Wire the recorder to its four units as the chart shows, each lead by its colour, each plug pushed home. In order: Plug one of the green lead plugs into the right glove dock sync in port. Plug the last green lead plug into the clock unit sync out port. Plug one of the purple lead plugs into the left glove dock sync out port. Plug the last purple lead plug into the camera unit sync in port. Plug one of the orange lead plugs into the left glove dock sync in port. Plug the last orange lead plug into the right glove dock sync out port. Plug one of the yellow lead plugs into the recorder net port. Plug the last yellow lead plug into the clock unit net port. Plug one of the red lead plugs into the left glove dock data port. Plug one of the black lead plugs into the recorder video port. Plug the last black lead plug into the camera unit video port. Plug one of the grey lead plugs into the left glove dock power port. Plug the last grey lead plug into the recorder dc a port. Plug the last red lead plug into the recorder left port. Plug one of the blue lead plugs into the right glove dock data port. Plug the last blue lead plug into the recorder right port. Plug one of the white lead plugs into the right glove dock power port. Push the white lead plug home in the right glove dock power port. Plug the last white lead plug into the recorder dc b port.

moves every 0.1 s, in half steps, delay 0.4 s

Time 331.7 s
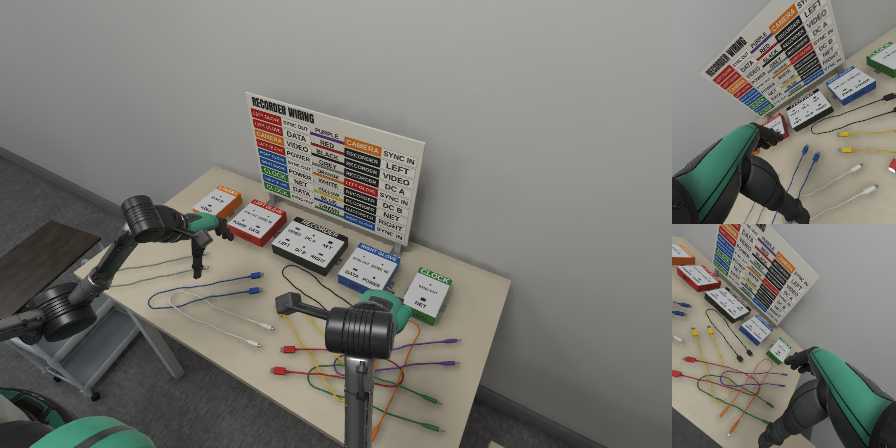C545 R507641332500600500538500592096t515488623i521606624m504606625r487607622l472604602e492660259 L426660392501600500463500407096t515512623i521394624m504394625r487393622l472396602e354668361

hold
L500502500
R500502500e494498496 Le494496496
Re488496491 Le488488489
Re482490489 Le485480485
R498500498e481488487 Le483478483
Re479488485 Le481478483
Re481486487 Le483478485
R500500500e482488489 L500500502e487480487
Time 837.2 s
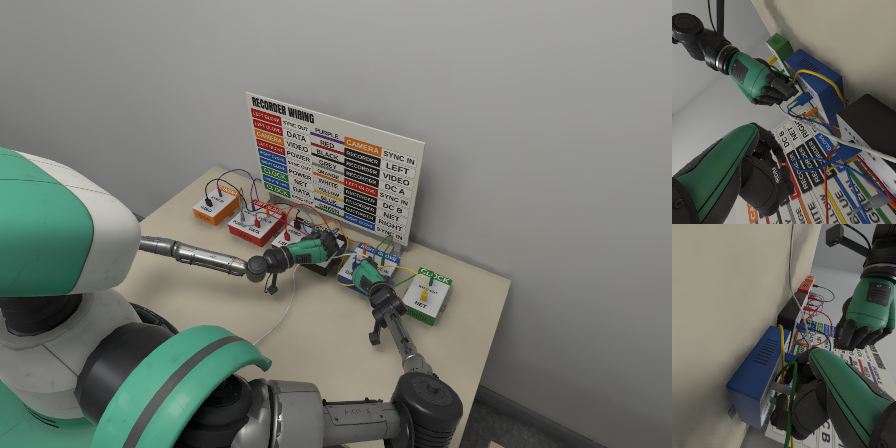C545 R521711421543547577413500549007t518531606i518561609m507543574r490540566l479539559e523643302 L486692436537507593407500537000t518463606i519443608m506456574r490460566l478461559e366657402

Rt500505497i501493496m500500498r500500498l500500499
Rt501509496i502490494m500500497r500500497l500500497
Rt501511495i503488493m500500497r500500497l501500497
Rm500500497r500500497
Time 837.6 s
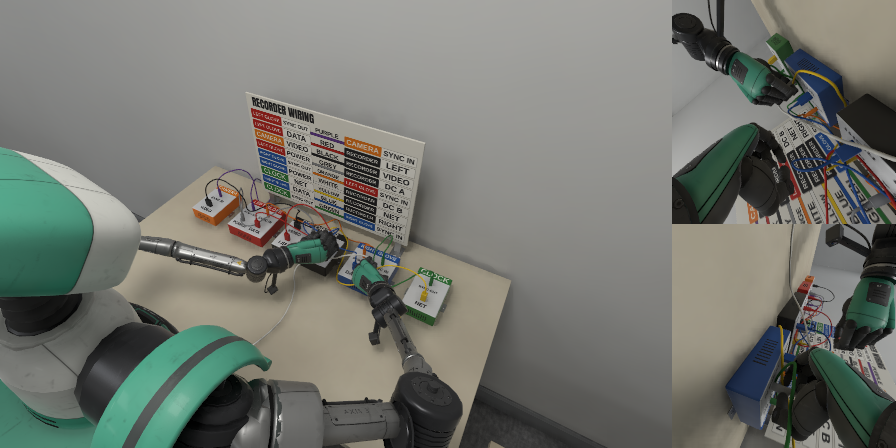C545 R521711421544547577413500549003t518533607i518558609m507543574r490540566l479539559e523643302 L485692436537507593407500537000t518463606i519443608m506456574r490460566l478461559e366657402

Ri501488493m500500497r500500497l501501498
Rm500500497r500500497l500500498
Rm500500497r500500497l500500498
Rt501509495m500500497r500500497l500500498
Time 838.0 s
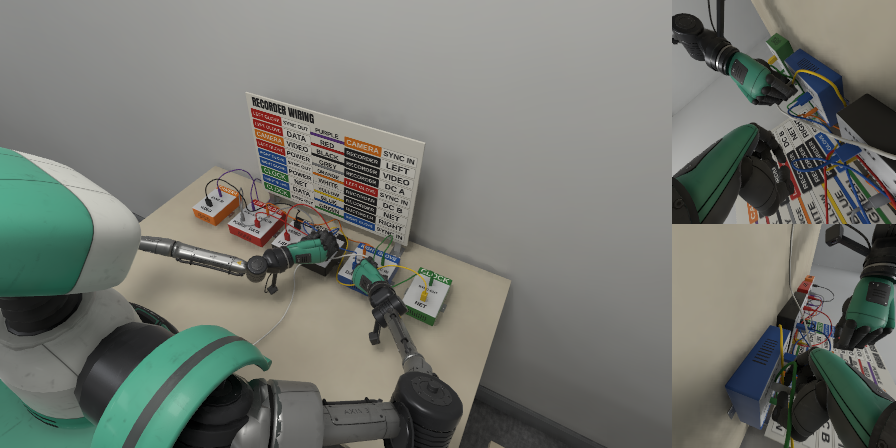C545 R521711422544547577413500549000t519535606i521558609m507543571r490540563l479539557e523643302 L485692436537507593407500537000t518463606i519443608m506456574r490460566l478461559e366657402

Rm500500497l500501498
Rm500500497r500501498l500501498
Rm500501498r500501498
Rt500509496m500501498l500501499
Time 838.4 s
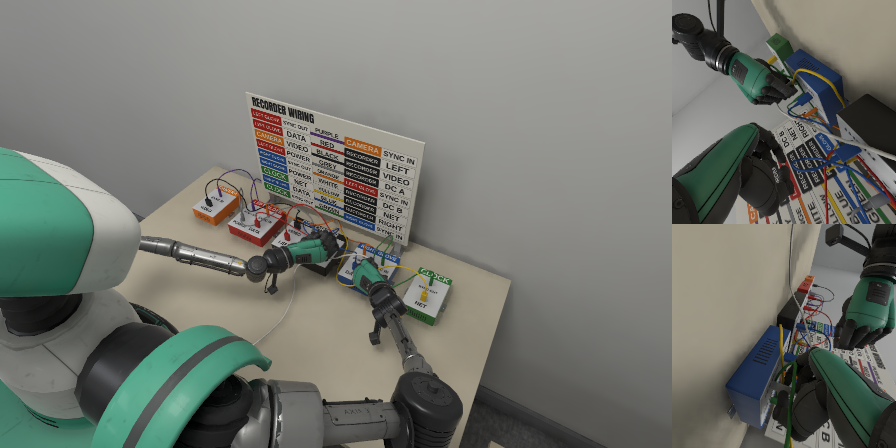C545 R521711421544547577413500549000t518536605i518558609m507544567r490540560l479539554e523643302 L486692436537507593407500537000t518463606i519443608m506456574r490460566l478461559e366657402

Rr499501499l500501499
Rt501514493i504483490
R500504498t501516491i504482488r499501499
R500508496i504482488r500501499
R498512496i504481488r500502499
R498516496t501516491
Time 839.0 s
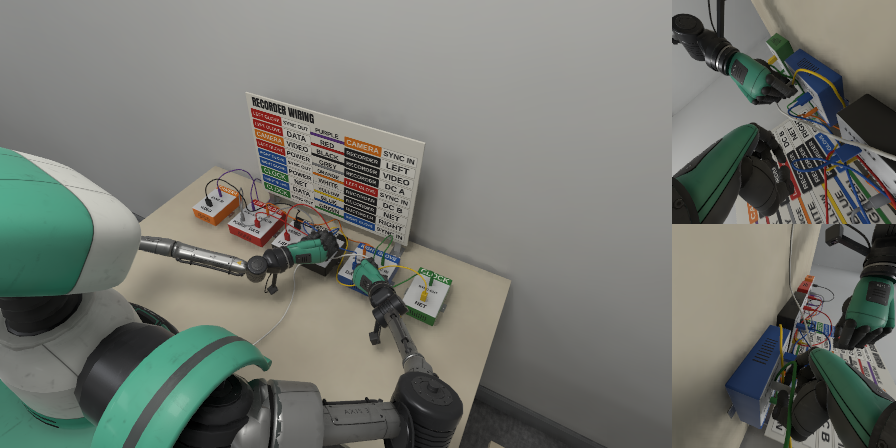C545 R522711421544547577413500549000t519536605i518558609m507545563r490541557l478541552e523643302 L486692436537507593407500537000t518463606i519443608m506456574r490460566l478461559e366657402

R498520496
R498520496i504481487
Rt503516491
hold
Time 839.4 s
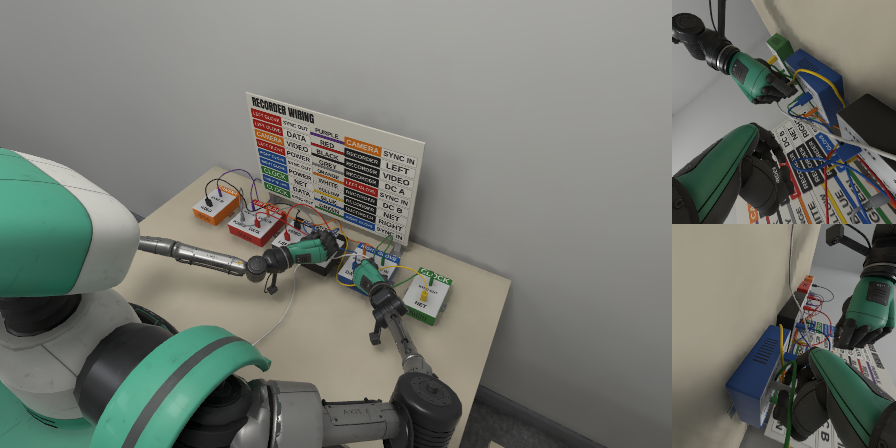C545 R522711421544547577413500549000t518536605i518557609m507545563r490542556l478541551e523643302 L485692436537507593407500537000t518463606i519443608m506456574r490460566l478461559e366657402

hold
R498508498
R500500500
R500494500
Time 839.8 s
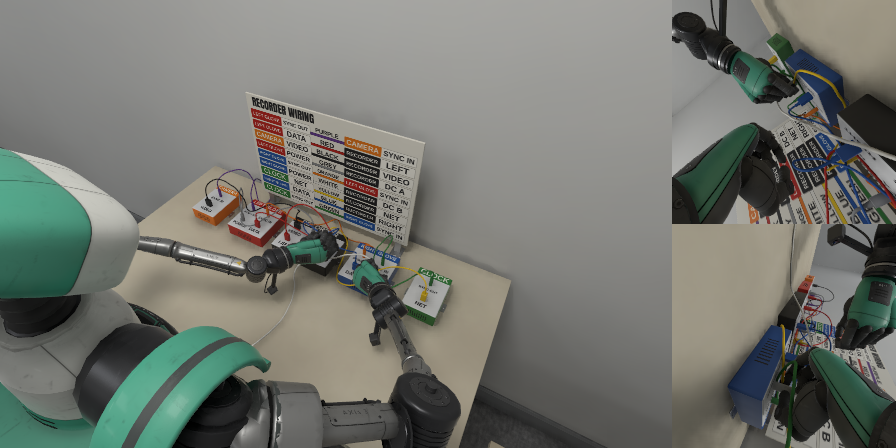C545 R522711421543547577413499549000t516537605i518557609m507545563r490543556l478541551e523644302 L485692436537507593407500537000t518463606i519443608m506456574r490460566l478461559e366657402

R500488498
R498482498
R498474500
R500470500t501517490
R498470500
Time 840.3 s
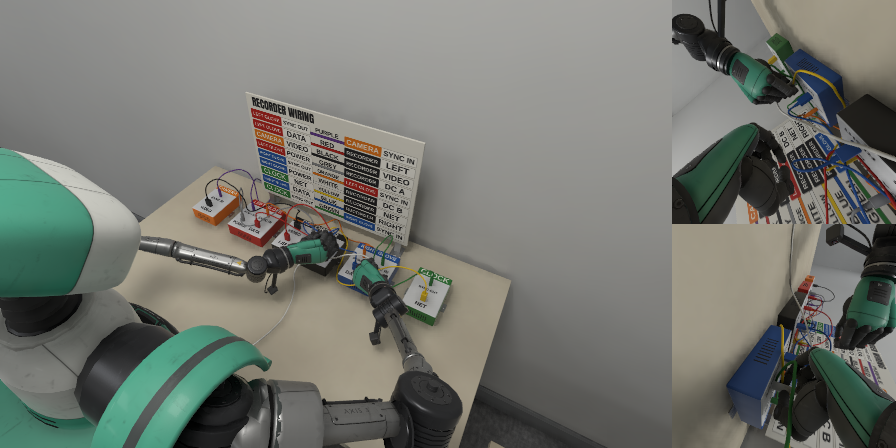C545 R522711421543547577413500549000t518536605i519557609m507545563r490543556l478541551e524643302 L486692436537507593407500537000t518463606i519443608m506456574r490460566l478461559e366657402

R498484498
Rt502515492i504482488m500501500
Rt501511495i503486491m500501499r500500499l500501499
Rt501507497i502490494
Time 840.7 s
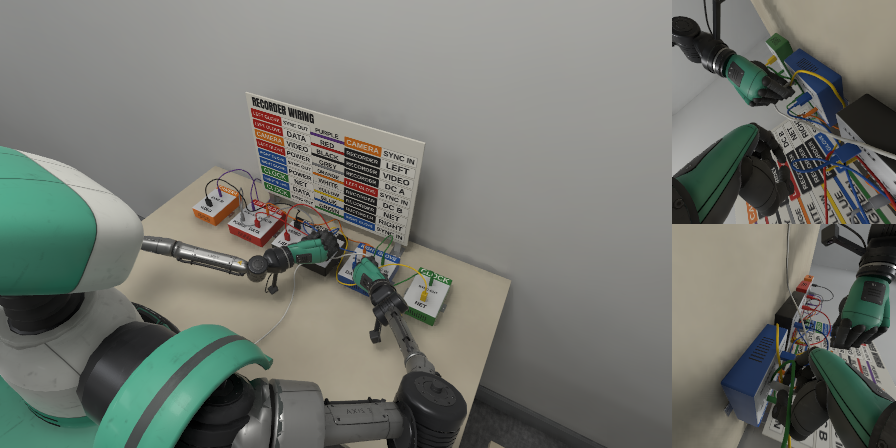C545 R522707422544547577413500549000t518536606i519557610m507545563r490543556l478541551e525641301 L486692436537507593407500537000t518463606i519443608m506456574r490460566l478461559e366656402

hold
R498500498502498500500
R500504498506486500500i502491495l500500501
R502510498508474500500t500507497m500500501
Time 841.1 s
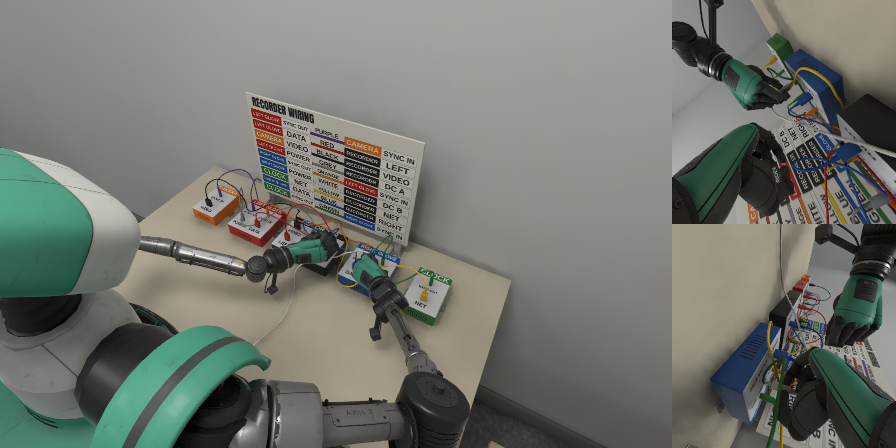C545 R522706421544547577413500549000t518536606i518557609m507545562r490543556l478542551e525640301 L486692436537507593407500537000t518463606i519443608m506456574r490460566l478461559e366657402

R506510500506468500500
R502510500502466500500t501508496i501490494
R496506506500466500500
R488502509500466500500
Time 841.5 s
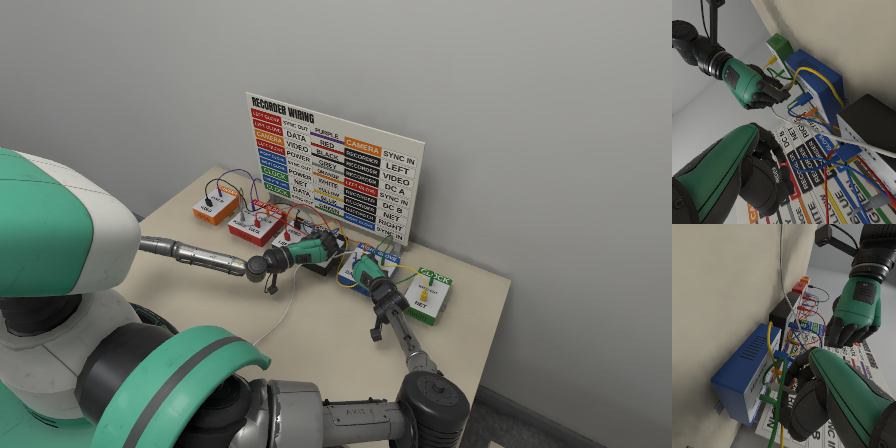C545 R521706421541546579411499546001t518535606i519556609m507546562r490543555l478542550e525639302 L486692436537507593407500537000t518463606i519443608m506456574r490460566l478461559e366657402

R484500509498466500500t501509495
R484500509498470500500
R486500507500478500500t501510495i500490494
R488498505i501489494
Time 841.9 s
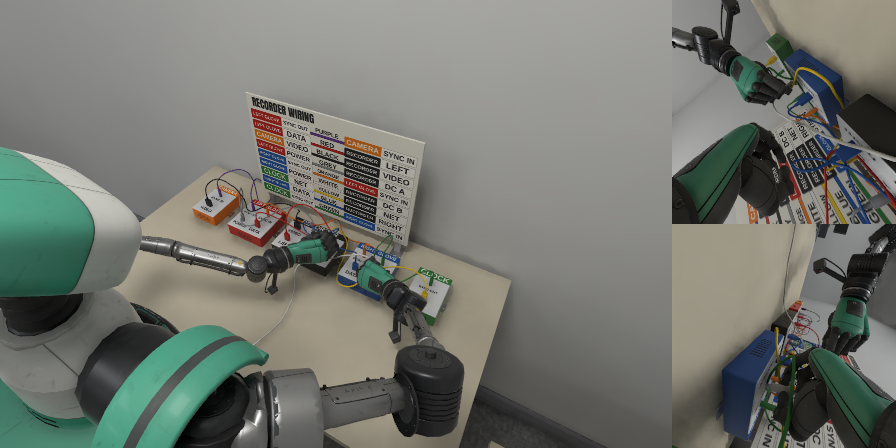C545 R520708422518543588402498521001t517535606i520556609m507546563r490543555l478542551e524634313 L486692436537507593407500537000t518463606i519443608m506456574r490460566l478461559e366657402

R498498498500508500500t502510495
R506498494500524500500e517490471
R512498491500534500500t502511494
R514498491500538500500t502507496i495494496
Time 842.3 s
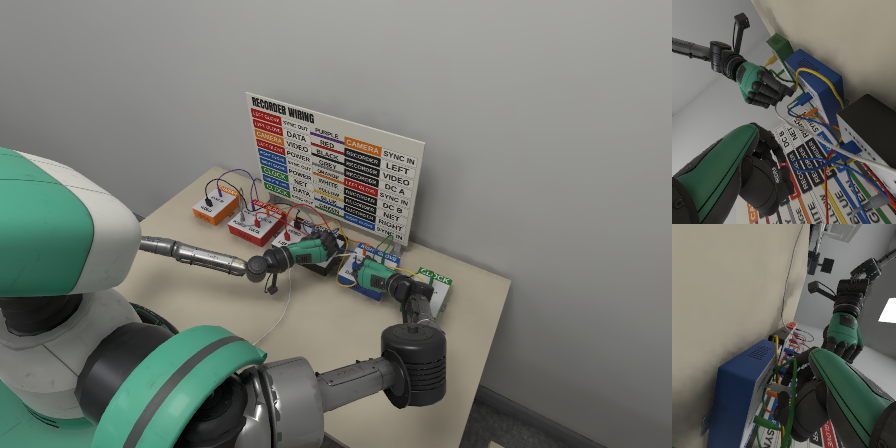C545 R517708424503544590400498504001t517535606i519556609m507546563r490543555l478542551e521634319 L486692436537507593407500537000t518463606i519443608m506456574r490460566l478461559e366657402

R512498491500540500500
R510500492500540500500
R506498496500536500500t503509496i500491495
R504498498500530500500t503511495i501490494
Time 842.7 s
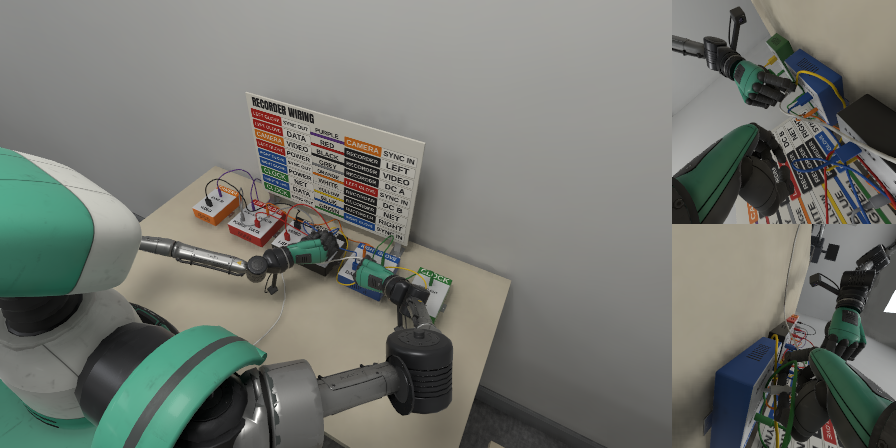C545 R518708423514544589401498516000t516535607i526554608m507546563r490543555l478542551e524633314 L486692436537507593407500537000t518463606i519443608m506456574r490460566l478461559e366657402

R502498498500518500500t502512494i501489493
hold
hold
Rt503512494
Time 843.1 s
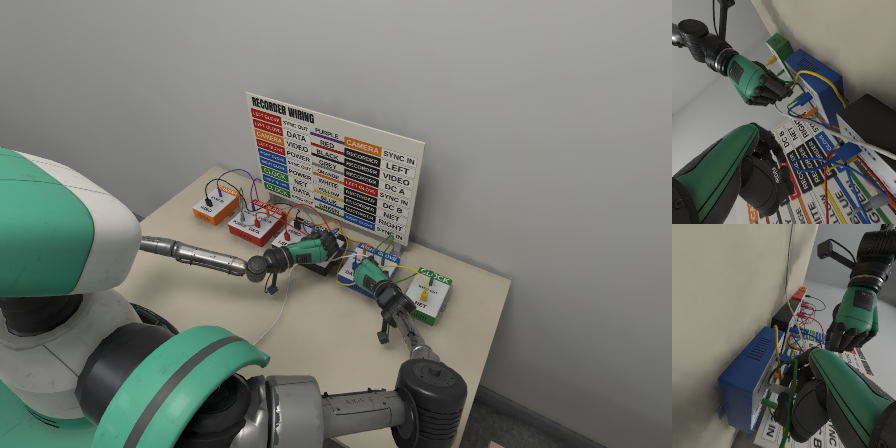C545 R521708422537544582410498543001t516534607i520555608m507546563r490543555l478542551e525639304 L486692436537507593407500537000t518463606i519443608m506456574r490460566l478461559e366657402

hold
R498500500504500500500
R494500500518500509500
R492502498529502515500
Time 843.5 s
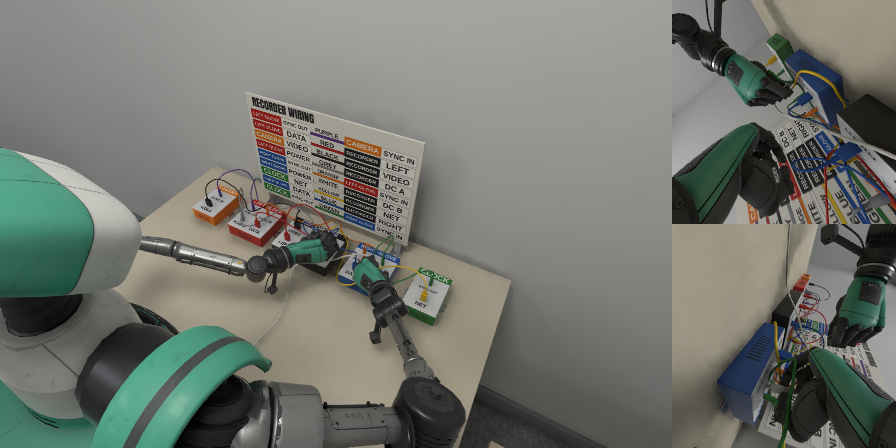C545 R522708421544544578413498550001t516535607i520555608m507546563r490543555l478542551e524643300 L486692436537507593407500537000t518463606i519443608m506456574r490460566l478461559e366657402

R496504498523502513500
R500506498512502505500t503514493i501487492
R502506500
R500510500
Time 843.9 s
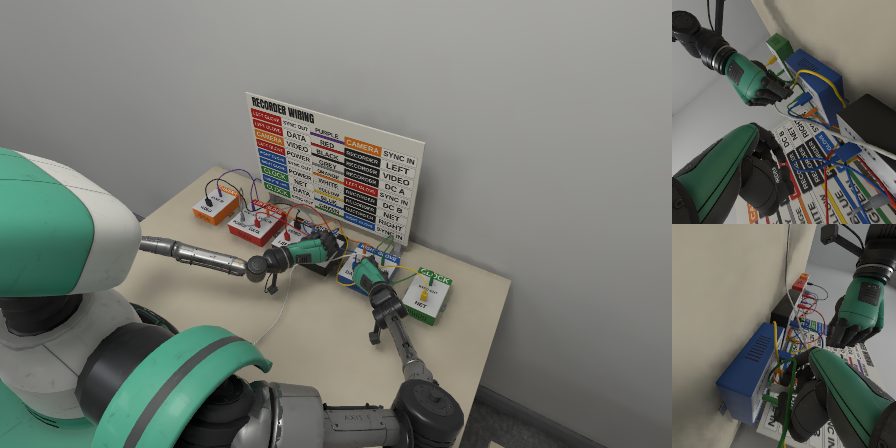C545 R521708422542540582413491549001t516535607i520555608m507546563r490543555l478542551e521648298 L486692436537507593407500537000t518463606i519443608m506456574r490460566l478461559e366657402

Rt503510495i501490495
R498506500t503509496i501492496
Rt503510495i501490495
Rt503512494i502489494
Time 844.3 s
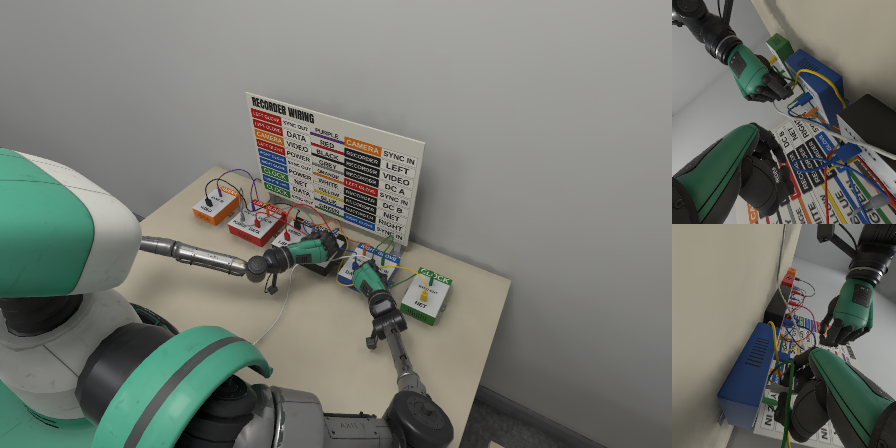C545 R521709421542534584414484549000t516535607i519555608m507546563r490543555l478542551e520651298 L486692436537507593407500537000t518463606i519443608m506456574r490460566l478461559e366657402

Rt504513493i503488493
Rt504516491i503485490r500500501
R502506498t505519489i503483488
R504506498
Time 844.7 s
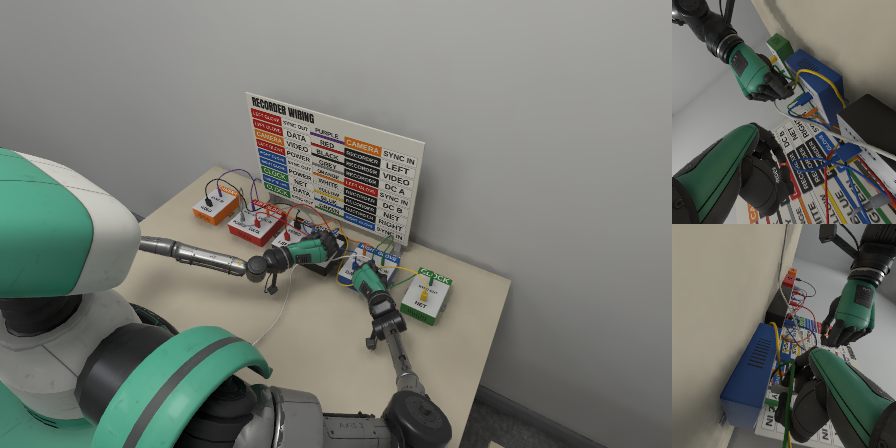C545 R521709421542534584414484549001t515534607i519555608m507546563r490543555l478542551e520651298 L486692436537507593407500537000t518463606i519443608m506456574r490460566l478461559e366657402

R502510498
R502514498
R500518498
R500520498
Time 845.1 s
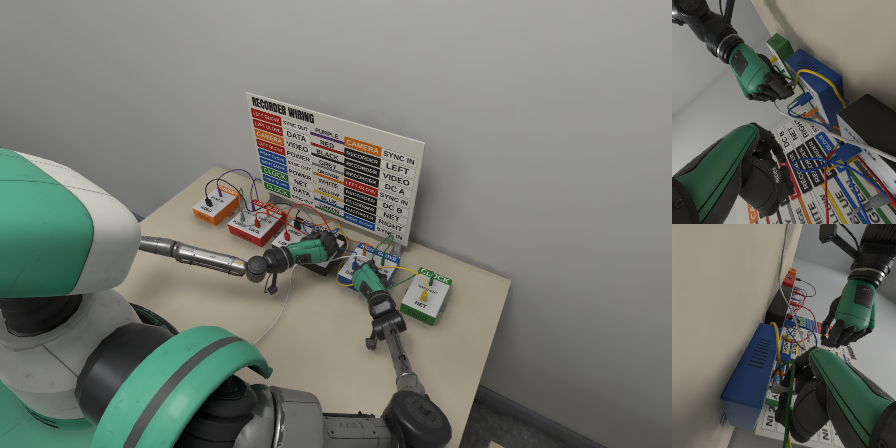C545 R521709421542534584414484549000t515535606i519555608m507546563r490543556l478542551e520651298 L486692436537507593407500537000t518463606i519443608m506456574r490460566l478461559e366657402

R502522498
R502524498
hold
hold
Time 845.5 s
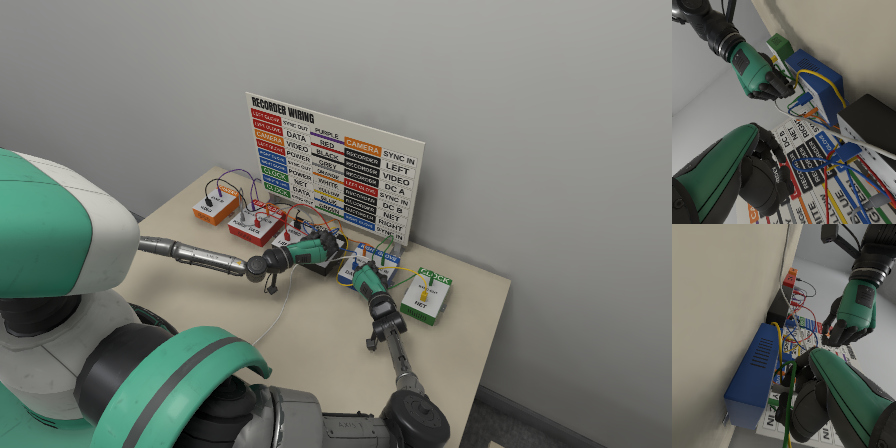C545 R521710421542534584414484549000t514535606i519555608m507546563r490543556l478542551e519651299 L485692436537507593407500537000t518463606i519443608m506456574r490460566l478461559e366657402

R500508500l500499500 L481486515490500504500e477476517
R498502500t505513493i502489492m500499502r500499502l501499502 L463472524480500507500
R498500500t504502498i500501497m500498507r500496504l500499503 L467474523484500507500
R496498498t503494500i499510500m500499507r500498508l501498507
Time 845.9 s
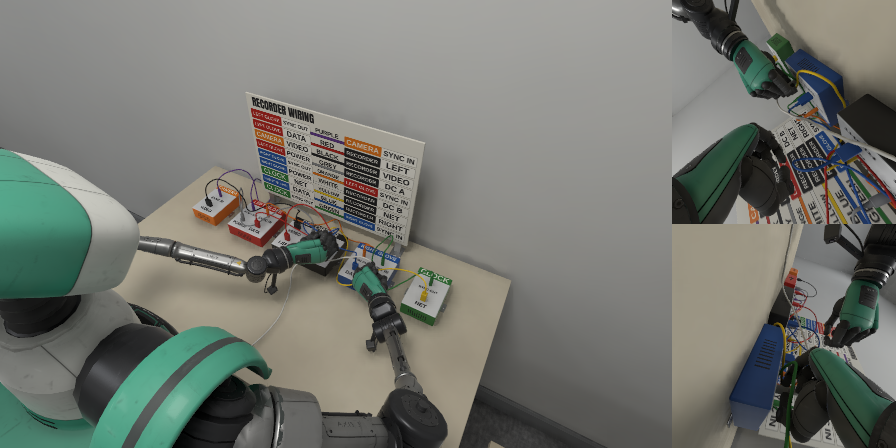C545 R521711421542534585414484549000t514535606i519555608m507546563r490543556l478542551e519652299 L485692436537507593407500537000t518463606i519443608m506456574r490460566l478461559e366657402

R491482484498502498500t502493500i496511500m500498508r500499507l501499504
R483462469496506498500t502492501i497511501m499500506r500500505
R485450467492512500500t501497501i499504501l500500502e503506436
R485450477490516502500r500500502e483530439
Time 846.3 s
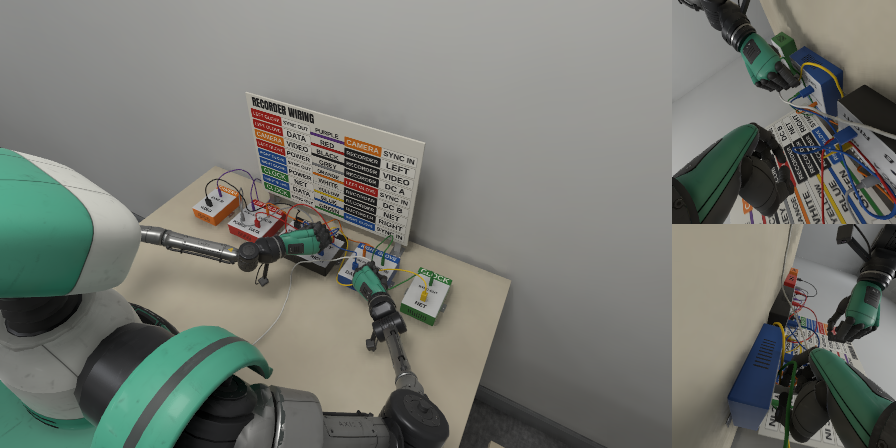C545 R521711422542534584414484549000t516535606i520556607m507544567r490540559l478541553e519651299 L480688439536517592407500537000t518463606i519443608m506456574r490460566l478461559e360651406

R483450487488516501500t499501500i500498500r500500501e454562444
R485452485488514503500e432578451
R497450478484518505500l501499501e428572461
R491440466473522513500t500501500e443552476 L500498500
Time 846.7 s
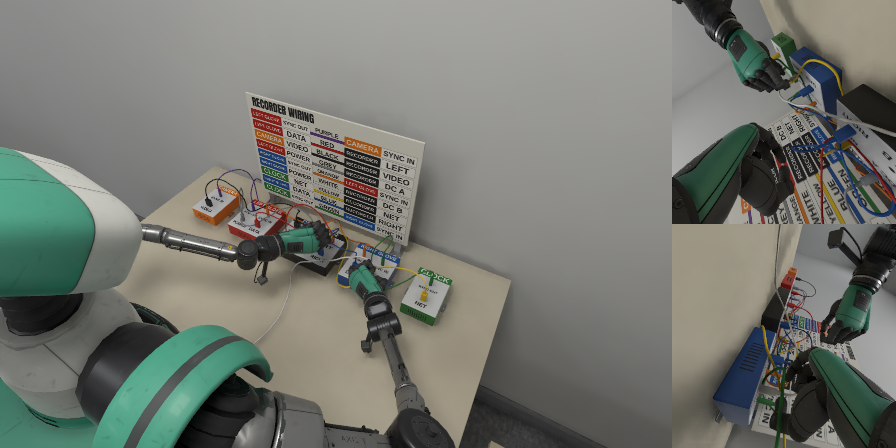C545 R519705417546537581416486553013t518527607i517567608m506543574r490540565l479540557e520652290 L480688439536517592407500537000t518463606i519443608m506456574r490460566l478461559e360651406

R486434455461524522500e468528495
R480438449453522532500
R476446451452520536500
R474454453454518538500
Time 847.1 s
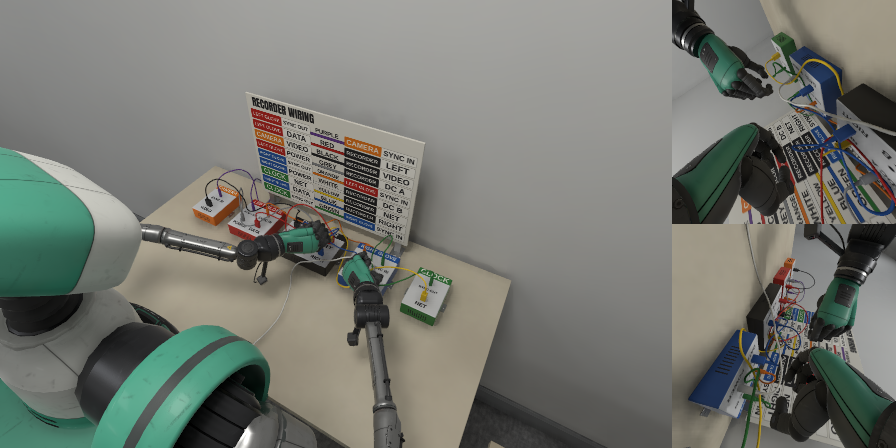C545 R515696413552546572423490563012t517528607i517566608m506543574r490540566l478540559e509665281 L480688439536517592407500537000t518463606i519443608m506456574r490460566l478461559e360651406

R476460457458514534500
R485474473473510523500
hold
hold
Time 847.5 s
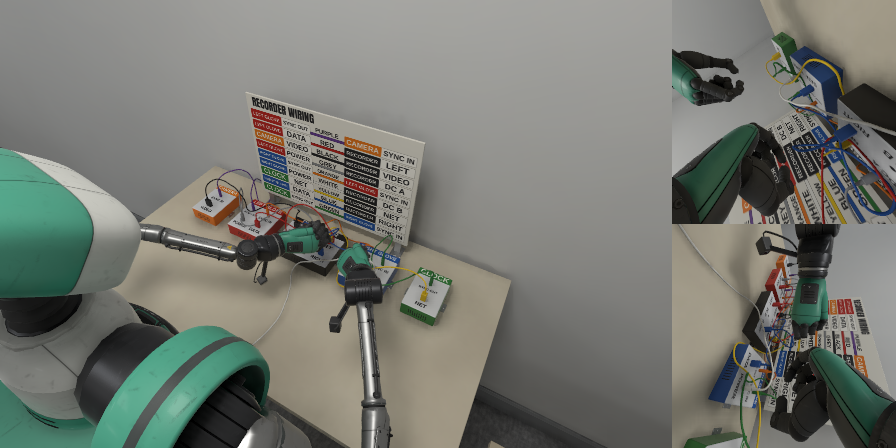C545 R510684401547577543436497577011t517529607i517566608m506543574r490540566l479539560e507666283 L480688439536517592407500537000t518463606i519443608m506456574r490460566l478461559e360651406

hold
hold
L496500494496500500500t500501500i500499500
L479508465478506509500t500507500i499494500
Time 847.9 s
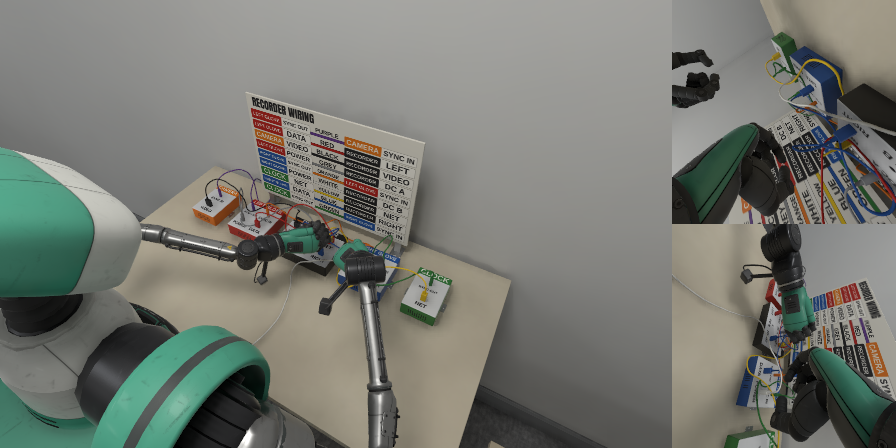C545 R507681395538588528441500581011t517529607i517566608m506543574r490540566l479539560e509665285 L480688439536517592407500537000t518463606i519443608m506456574r490460566l478461559e360651406

L461518434457512518500t500510501i499490500
L450520416447514524500e457436528
L448520412445514526500t500505500e465426528
L448518414445514528500e475422527
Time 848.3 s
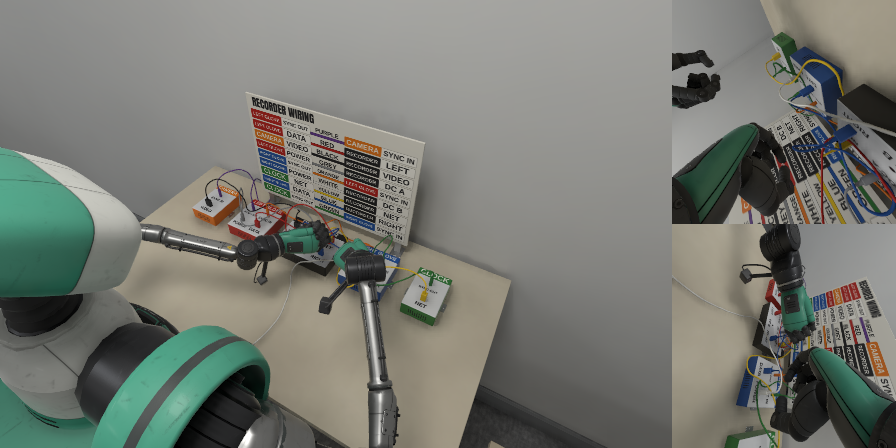C545 R507681395538588528441500581011t517529607i517566608m506543574r490540566l479539560e509665286 L480688439536518591407500537000t518463606i519443608m506456574r490460566l478461559e360651406

L450518414445514530500
L450518414445514532500
L450518412445516532500
L448518410444516534500
